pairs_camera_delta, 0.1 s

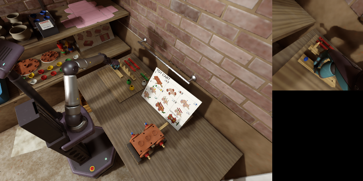R -205 -221 1417, 0 59 81, 75 -53 38, 5, tips 15 37 124, 24 57 125, 6 57 125, -10 40 60, -21 39 55. Base. Camera 1865, -1 -59 -81

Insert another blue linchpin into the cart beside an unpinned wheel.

position x=+0 y=-1 z=-1 grip=-5 thumb thumb_x=+0 thumb_y=+7 thumb_z=-2 index index_x=-1 index_y=-4 index_z=-1 middle middle_x=+0 middle_y=-4 middle_z=-1 ring ring_x=+0 ring_y=+1 ring_z=-3 little little_x=+0 little_y=+0 little_z=-2 | base forward=+0 left=+0 turn_left=+0.0
